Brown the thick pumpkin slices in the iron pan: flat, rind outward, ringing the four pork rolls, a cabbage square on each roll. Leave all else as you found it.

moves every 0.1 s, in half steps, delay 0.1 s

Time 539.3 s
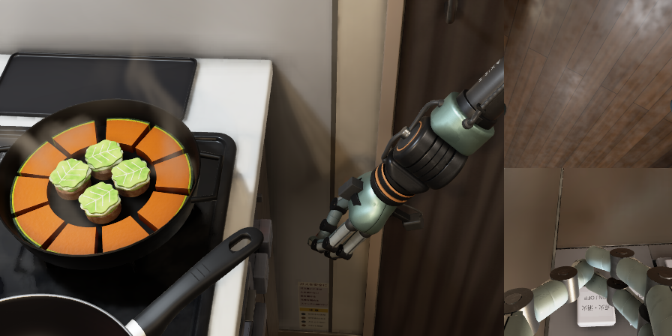C549 R510736421443582506489500401000t500496645i512506646m488504647e589623424 L595770245494599488594510532126t500575645i512426647m488426647e623638268

hold
hold
hold
hold
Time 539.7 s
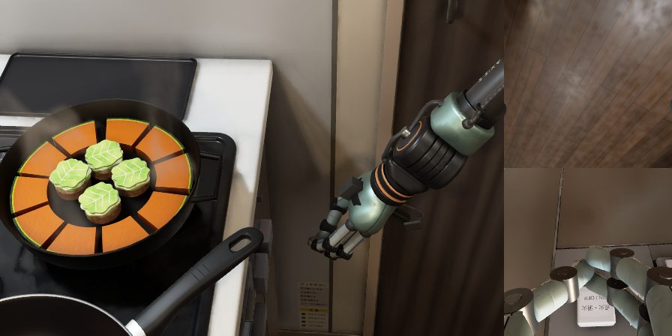C549 R510736421443582506489500401000t500496645i512506646m488504647e589623424 L595770245494599488594510532126t500575645i512426647m488426647e623638268

hold
hold
hold
hold
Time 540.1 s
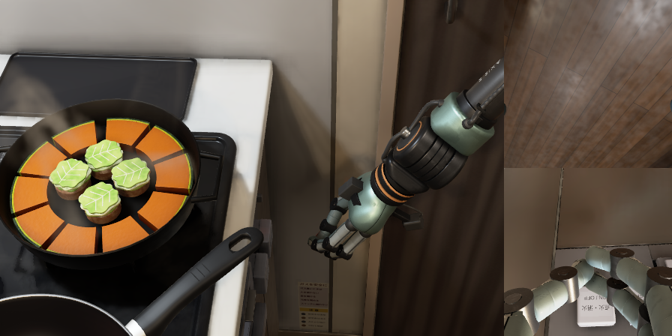C549 R510736421443582506489500401000t500496645i512506646m488504647e589623424 L595770245494599488594510532126t500575645i512426647m488426647e623638268

hold
hold
hold
hold
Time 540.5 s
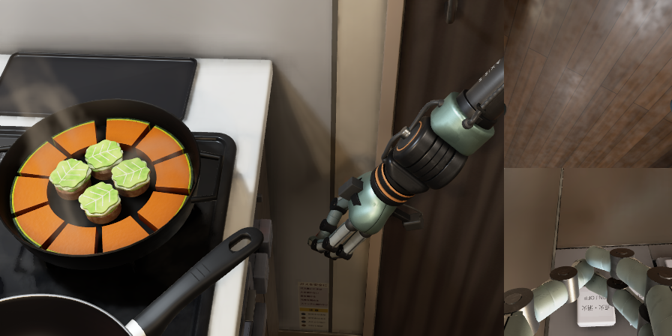C549 R510736421443582506489500401000t500496645i512506646m488504647e589623424 L595770245494599488594510532126t500575645i512426647m488426647e623638268

hold
hold
hold
hold
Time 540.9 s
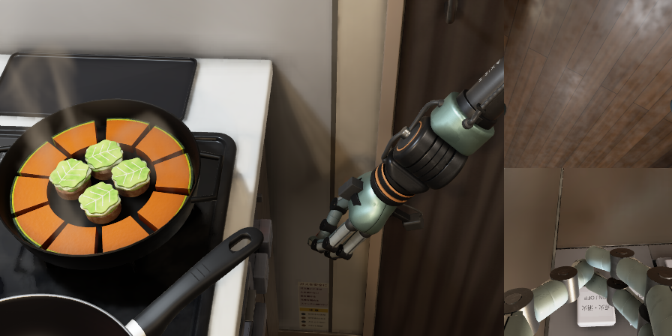C549 R510736421443582506489500401000t500496645i512506646m488504647e589623424 L595770245494599488594510532126t500575645i512426647m488426647e623638268

hold
hold
hold
hold
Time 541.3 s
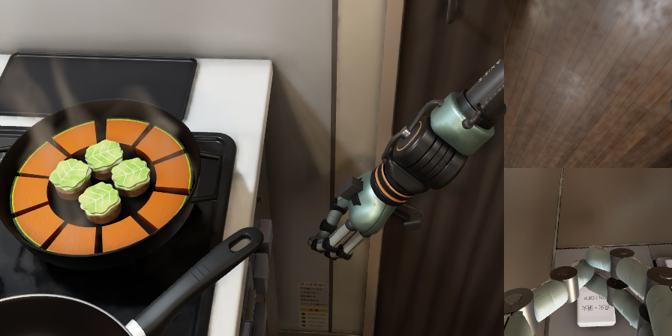C549 R510736421443582506489500401000t500496645i512506646m488504647e589623424 L595770245494599488594510532126t500575645i512426647m488426647e623638268

hold
hold
hold
hold
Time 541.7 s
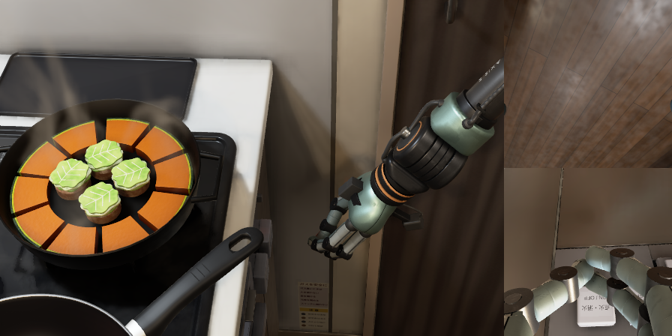C549 R510736421443582506489500401000t500496645i512506646m488504647e589623424 L595770245494599488594510532126t500575645i512426647m488426647e623638268

hold
hold
hold
hold
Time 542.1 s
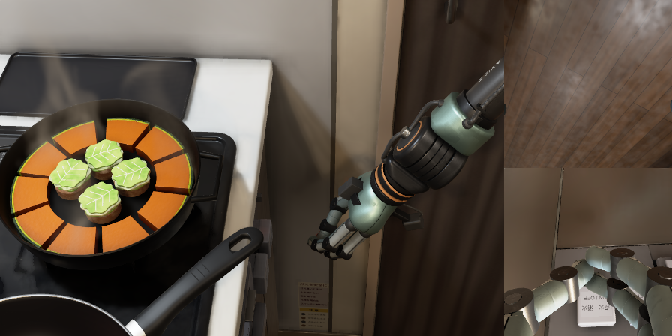C549 R510736421443582506489500401000t500496645i512506646m488504647e589623424 L595770245494599488594510532126t500575645i512426647m488426647e623638268

hold
hold
hold
hold
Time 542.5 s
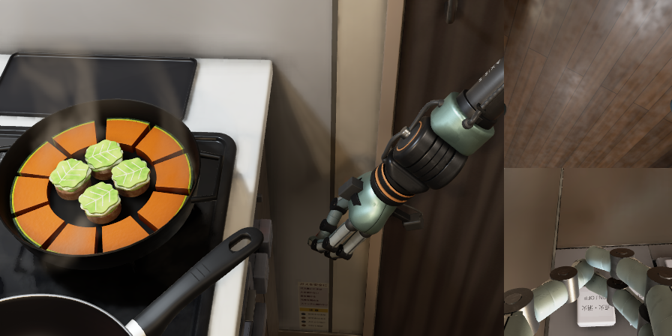C549 R510736421443582506489500401000t500496645i512506646m488504647e589623424 L595770245494599488594510532126t500575645i512426647m488426647e623638268

hold
hold
hold
hold
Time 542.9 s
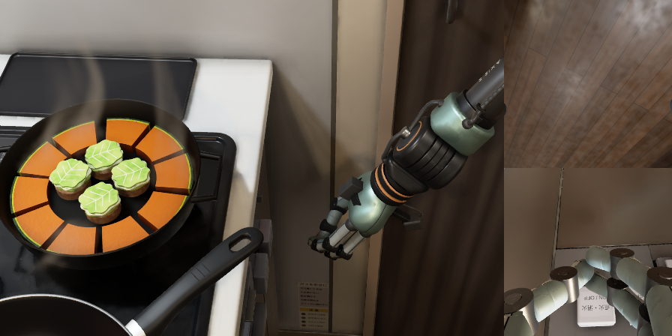C549 R510736421443582506489500401000t500496645i512506646m488504647e589623424 L595770245494599488594510532126t500575645i512426647m488426647e623638268

hold
hold
hold
hold
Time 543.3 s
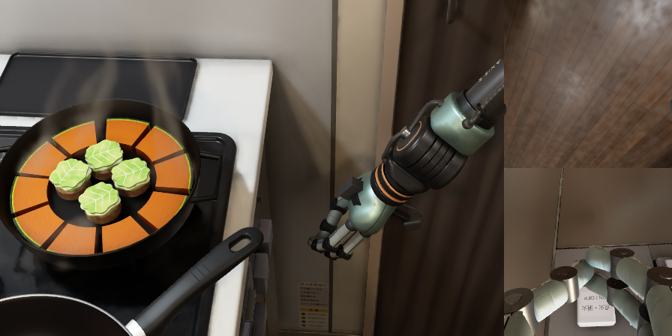C549 R510736421443582506489500401000t500496645i512506646m488504647e589623424 L595770245494599488594510532126t500575645i512426647m488426647e623638268

hold
hold
hold
hold
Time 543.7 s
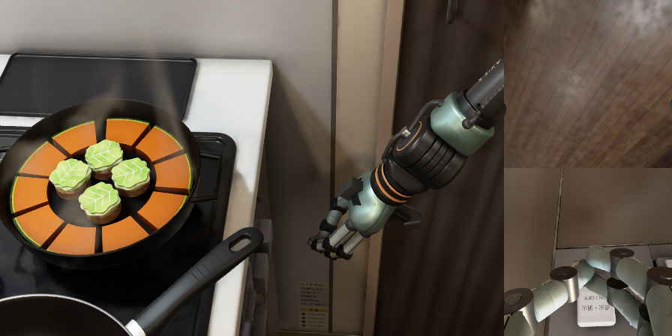C549 R510736421443582506489500401000t500496645i512506646m488504647e589623424 L595770245494599488594510532126t500575645i512426647m488426647e623638268

hold
hold
hold
hold
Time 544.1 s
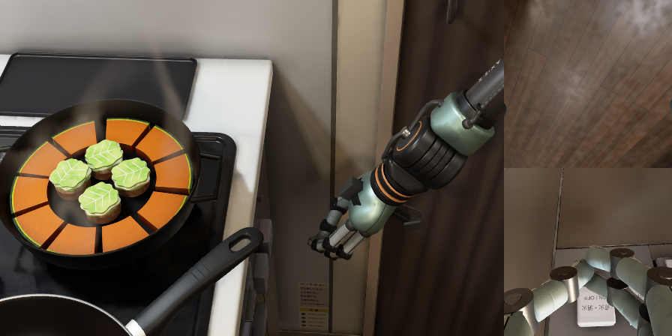C549 R510736421443582506489500401000t500496645i512506646m488504647e589623424 L595770245494599488594510532126t500575645i512426647m488426647e623638268

hold
hold
hold
hold
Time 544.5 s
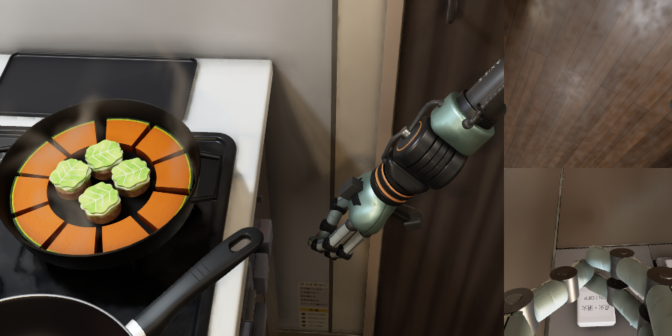C549 R510736421443582506489500401000t500496645i512506646m488504647e589623424 L595770245494599488594510532126t500575645i512426647m488426647e623638268

hold
hold
hold
hold
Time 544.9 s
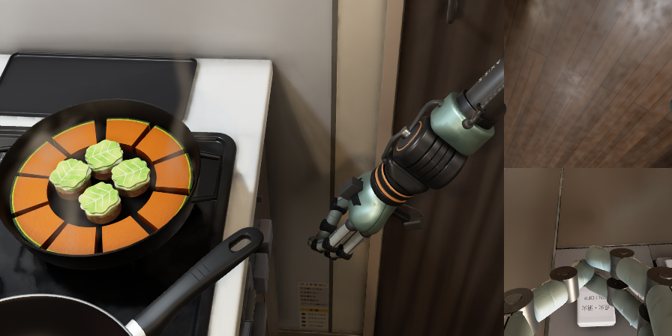C549 R510736421443582506489500401000t500496645i512506646m488504647e589623424 L595770245494599488594510532126t500575645i512426647m488426647e623638268

hold
hold
hold
hold
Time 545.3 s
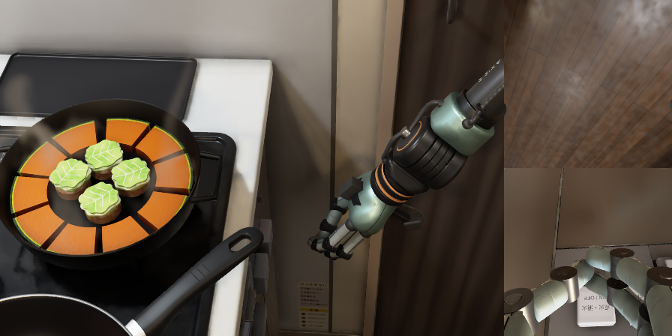C549 R510736421443582506489500401000t500496645i512506646m488504647e589623424 L595770245494599488594510532126t500575645i512426647m488426647e623638268

hold
hold
hold
hold
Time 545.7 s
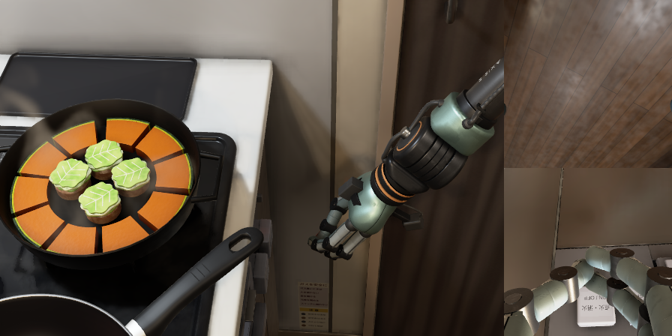C549 R510736421443582506489500401000t500496645i512506646m488504647e589623424 L595770245494599488594510532126t500575645i512426647m488426647e623638268

hold
hold
hold
hold
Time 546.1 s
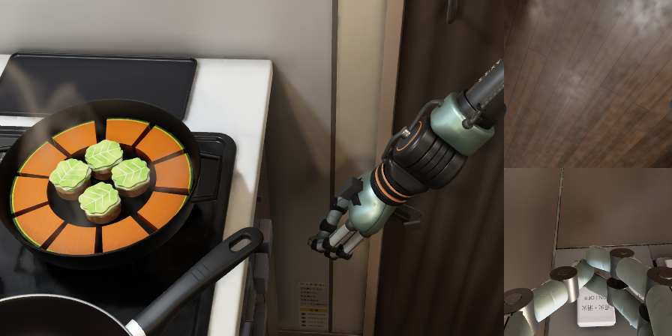C549 R510736421443582506489500401000t500496645i512506646m488504647e589623424 L595770245494599488594510532126t500575645i512426647m488426647e623638268

hold
hold
hold
hold
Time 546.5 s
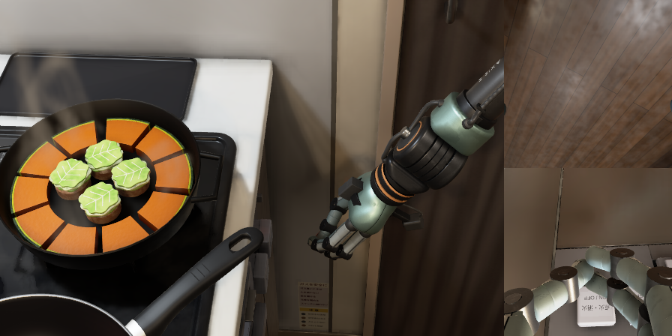C549 R510736421443582506489500401000t500496645i512506646m488504647e589623424 L595770245494599488594510532126t500575645i512426647m488426647e623638268

hold
hold
hold
hold
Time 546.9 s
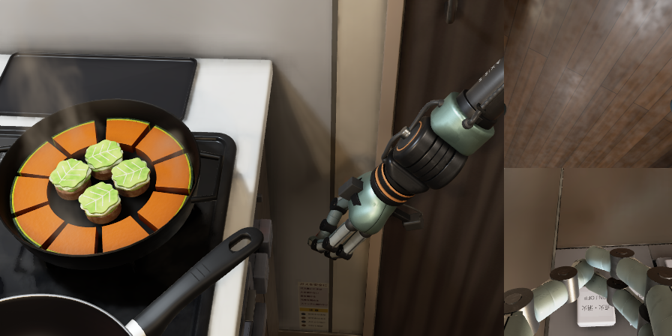C549 R510736421443582506489500401000t500496645i512506646m488504647e589623424 L595770245494599488594510532126t500575645i512426647m488426647e623638268

hold
hold
hold
hold
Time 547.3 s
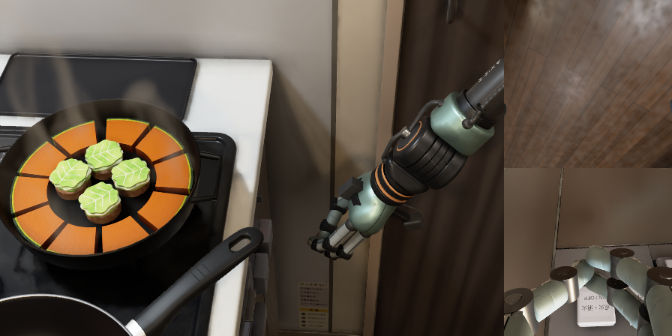C549 R510736421443582506489500401000t500496645i512506646m488504647e589623424 L595770245494599488594510532126t500575645i512426647m488426647e623638268

hold
hold
hold
hold
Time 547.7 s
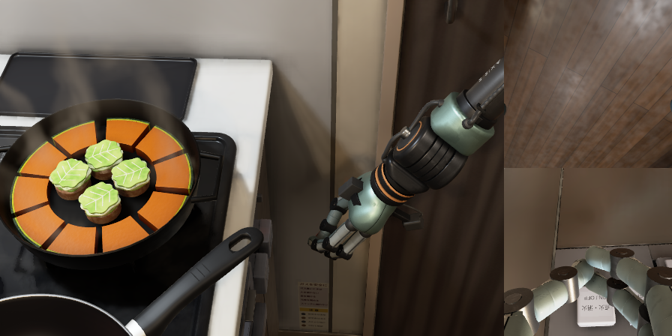C549 R510736421443582506489500401000t500496645i512506646m488504647e589623424 L595770245494599488594510532126t500575645i512426647m488426647e623638268

hold
hold
hold
hold
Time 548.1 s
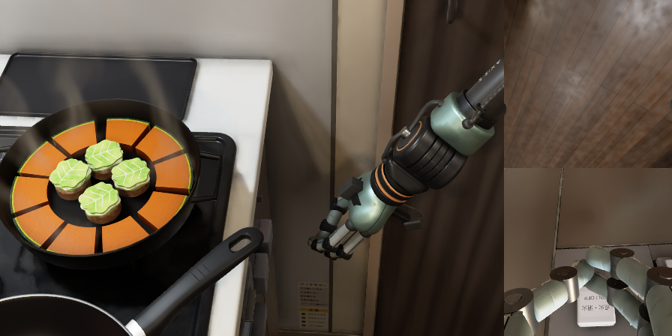C549 R510736421443582506489500401000t500496645i512506646m488504647e589623424 L595770245494599488594510532126t500575645i512426647m488426647e623638268

hold
hold
hold
hold
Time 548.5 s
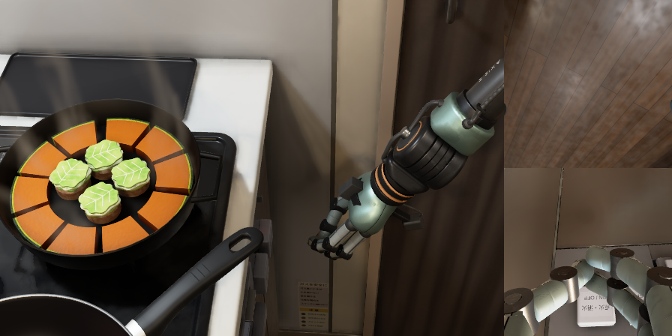C549 R510736421443582506489500401000t500496645i512506646m488504647e589623424 L595770245494599488594510532126t500575645i512426647m488426647e623638268

hold
hold
hold
hold
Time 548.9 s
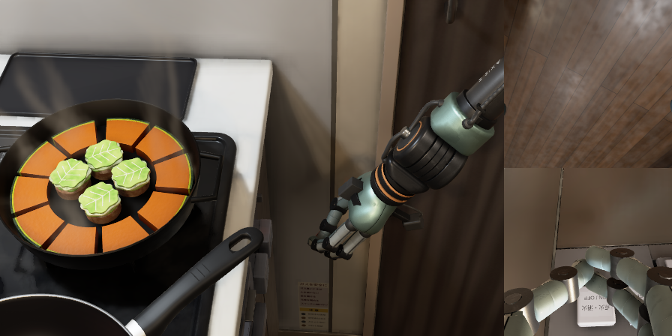C549 R510736421443582506489500401000t500496645i512506646m488504647e589623424 L595770245494599488594510532126t500575645i512426647m488426647e623638268

hold
hold
hold
hold
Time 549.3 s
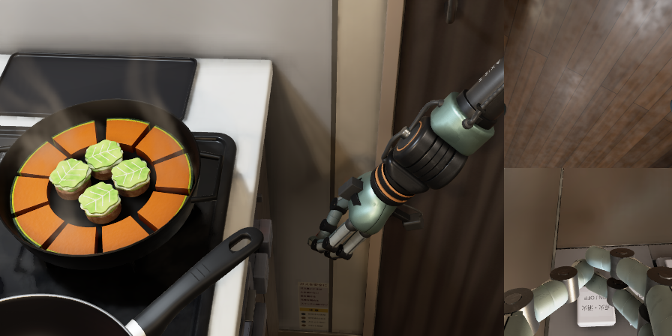C549 R510736421443582506489500401000t500496645i512506646m488504647e589623424 L595770245494599488594510532126t500575645i512426647m488426647e623638268

hold
hold
hold
hold
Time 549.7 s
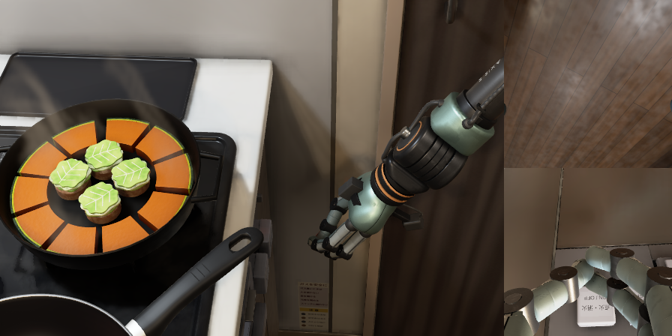C549 R510736421443582506489500401000t500496645i512506646m488504647e589623424 L595770245494599488594510532126t500575645i512426647m488426647e623638268

hold
hold
hold
hold
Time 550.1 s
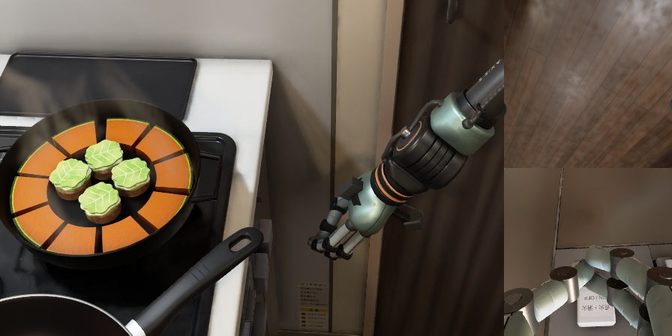C549 R510736421443582506489500401000t500496645i512506646m488504647e589623424 L595770245494599488594510532126t500575645i512426647m488426647e623638268

hold
hold
hold
hold
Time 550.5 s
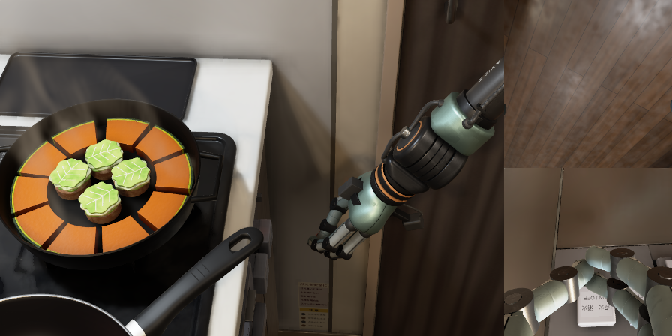C549 R510736421443582506489500401000t500496645i512506646m488504647e589623424 L595770245494599488594510532126t500575645i512426647m488426647e623638268

hold
hold
hold
hold
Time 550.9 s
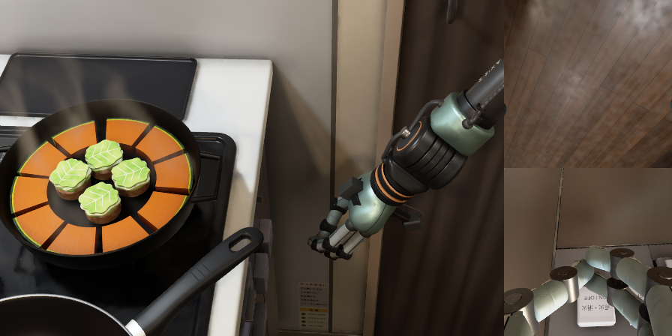C549 R510736421443582506489500401000t500496645i512506646m488504647e589623424 L595770245494599488594510532126t500575645i512426647m488426647e623638268

hold
hold
hold
hold
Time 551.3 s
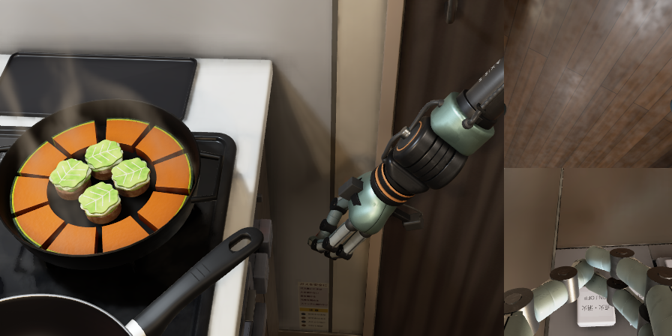C549 R510736421443582506489500401000t500496645i512506646m488504647e589623424 L595770245494599488594510532126t500575645i512426647m488426647e623638268

hold
hold
hold
hold
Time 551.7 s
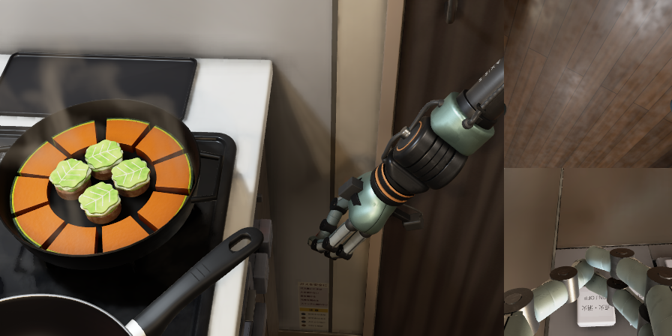C549 R510736421443582506489500401000t500496645i512506646m488504647e589623424 L595770245494599488594510532126t500575645i512426647m488426647e623638268

hold
hold
hold
hold
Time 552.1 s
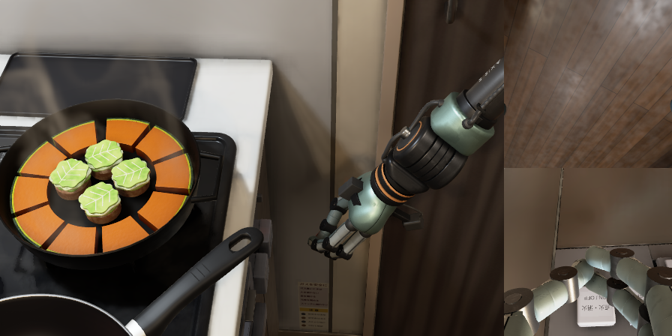C549 R510736421443582506489500401000t500496645i512506646m488504647e589623424 L595770245494599488594510532126t500575645i512426647m488426647e623638268

hold
hold
hold
hold
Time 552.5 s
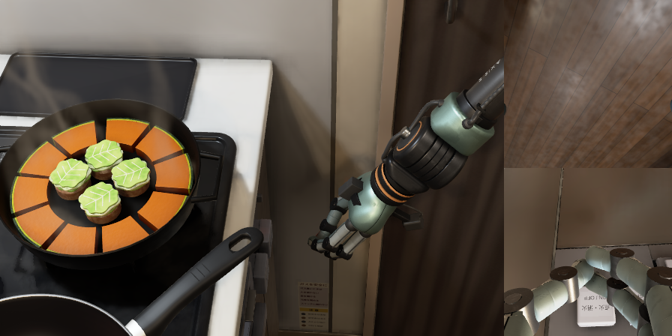C549 R510736421443582506489500401000t500496645i512506646m488504647e589623424 L595770245494599488594510532126t500575645i512426647m488426647e623638268

hold
hold
hold
hold
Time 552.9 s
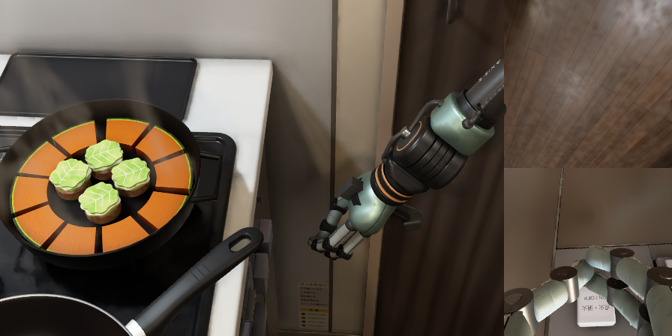C549 R510736421443582506489500401000t500496645i512506646m488504647e589623424 L595770245494599488594510532126t500575645i512426647m488426647e623638268

hold
hold
hold
hold
